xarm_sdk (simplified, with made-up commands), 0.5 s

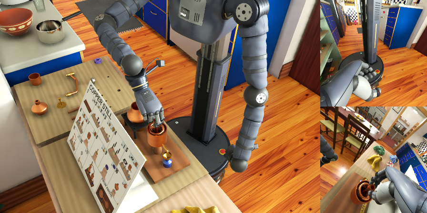R 511 158 1008, -5 4 -100, 29 96 2, 11, tips 13 32 124, 23 60 126, 5 57 125, -10 43 56, -22 42 51. L 113 367 584, -58 21 -79, 33 94 1, 37, tips 15 -21 124, 21 -72 126, 4 -73 125, -13 -73 121, -28 -75 109. Base. Camera 1017 637 1758, -53 -48 -70, -67 74 0
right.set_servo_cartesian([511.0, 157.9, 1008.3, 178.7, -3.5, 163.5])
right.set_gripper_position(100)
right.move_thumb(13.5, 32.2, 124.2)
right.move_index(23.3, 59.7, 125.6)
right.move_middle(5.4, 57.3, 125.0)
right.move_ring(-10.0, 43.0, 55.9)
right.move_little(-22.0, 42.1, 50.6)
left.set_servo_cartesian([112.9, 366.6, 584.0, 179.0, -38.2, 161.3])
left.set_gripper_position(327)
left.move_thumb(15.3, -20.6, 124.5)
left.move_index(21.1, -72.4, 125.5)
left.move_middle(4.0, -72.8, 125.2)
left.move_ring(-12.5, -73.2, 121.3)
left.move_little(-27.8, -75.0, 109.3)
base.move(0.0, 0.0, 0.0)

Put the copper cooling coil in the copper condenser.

right.set_servo_cartesian([509.9, 158.0, 996.3, 178.6, -3.5, 163.5])
right.set_gripper_position(0)
right.move_thumb(17.5, 55.2, 116.2)
right.move_index(20.7, 43.8, 119.0)
right.move_middle(5.3, 50.8, 122.1)
right.move_ring(-10.2, 43.2, 55.8)
right.move_little(-21.4, 41.3, 51.3)
left.set_servo_cartesian([112.7, 366.5, 584.1, 179.0, -38.2, 161.3])
left.set_gripper_position(331)
left.move_thumb(15.4, -20.5, 124.3)
left.move_index(21.0, -72.8, 125.2)
left.move_middle(4.1, -73.0, 125.3)
left.move_little(-27.8, -75.1, 109.3)
